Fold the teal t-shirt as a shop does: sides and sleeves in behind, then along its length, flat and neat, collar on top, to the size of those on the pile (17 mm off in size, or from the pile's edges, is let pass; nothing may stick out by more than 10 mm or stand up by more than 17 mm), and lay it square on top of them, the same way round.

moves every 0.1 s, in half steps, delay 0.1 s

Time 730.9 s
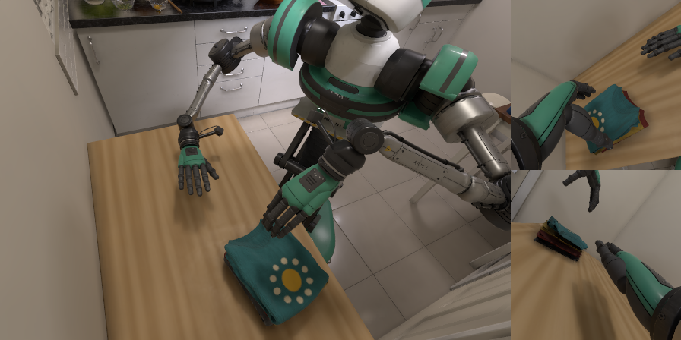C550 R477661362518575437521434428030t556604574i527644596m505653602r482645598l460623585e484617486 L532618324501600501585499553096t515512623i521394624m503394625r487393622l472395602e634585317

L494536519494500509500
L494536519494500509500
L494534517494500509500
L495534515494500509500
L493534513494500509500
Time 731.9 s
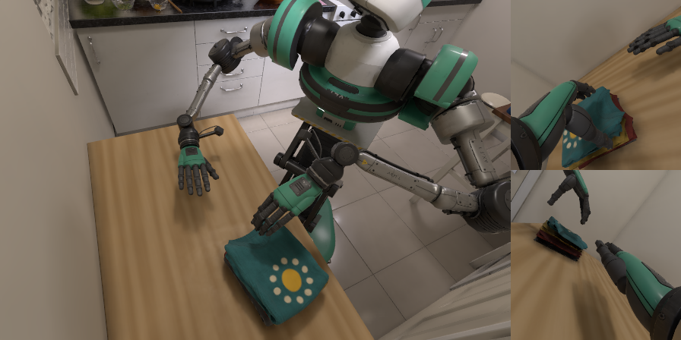C550 R477661362518575437521434428030t556604574i527644596m505653602r482645598l460623585e484617486 L528637332485598491584517552096t515512623i521394624m503394625r487393622l472395602e637597320

L498528502497500503500e502508502
L498526500
L498526500
L498524502500500502500
L498524502
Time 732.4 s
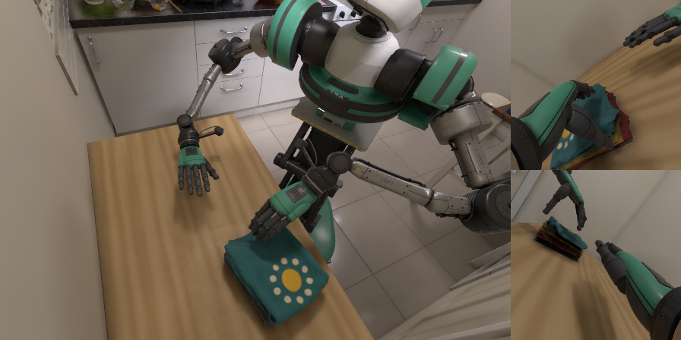C550 R477661362518575437521434428030t556604574i527644596m505653602r482645598l460623585e484617486 L527644332483598490583520552096t515512623i521394624m503394625r487393622l472395602e637600321

L498522500
L498514500
hold
hold
hold
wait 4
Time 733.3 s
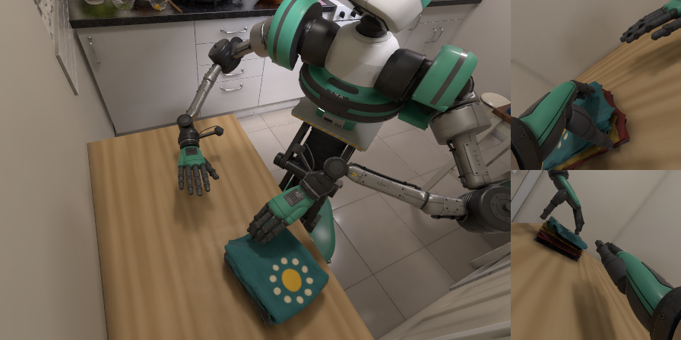C550 R477661362518575437521434428030t556604574i527644596m505653602r482645598l460623585e484617486 L526648332482598489583521552096t515512623i521394624m503394625r487393622l472395602e637602322

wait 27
L498504498
L495506493498498500500
L492506492
L488502491
L488500491
L490498492
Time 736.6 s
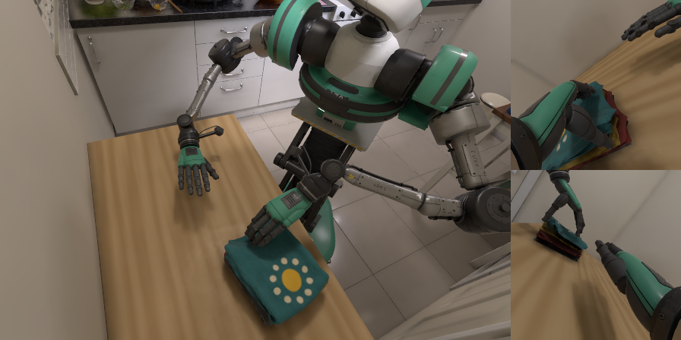C550 R477661362518575437521434428030t556604574i527644596m505653602r482645598l460623585e484617486 L525649330483598488583521552096t515512623i521394624m503394625r487393622l472395602e635603322

L490498492
L491498494
L493498494
L495498495
L497498497
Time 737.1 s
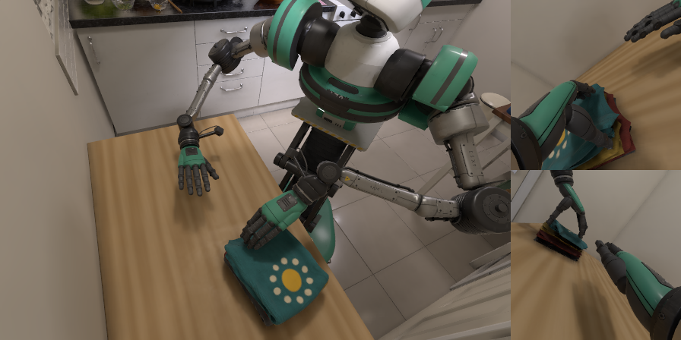C550 R477661362518575437521434428030t556604574i527644596m505653602r482645598l460623585e484617486 L522649328483598488583521552096t515512623i521394624m503394625r487393622l472395602e633603321

hold
hold
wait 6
L505500505
L508500508502502502500
L510498508
